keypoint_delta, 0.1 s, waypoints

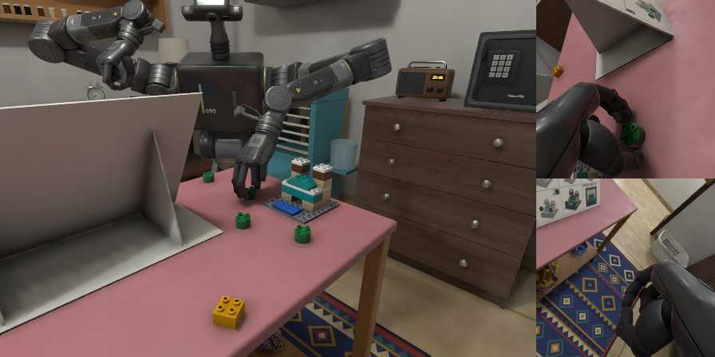R -410 84 879, 0 100 0, -53 0 -85, 0, tips 17 41 104, 20 53 106, 7 45 61, -10 43 55, -22 42 50. L -42 295 688, 0 100 0, 50 0 87, 47, tips 15 -16 124, 24 -78 125, 6 -78 125, -10 -40 66, -22 -39 59. Base. Camera 317, 0 36 93, 100 0 0

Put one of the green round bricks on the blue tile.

R500500500t500498501i499502500m500499504r500499503l501498503 L500501499498500499502500507t500500500i500500500m500500500r500500500l500500500 B500500500
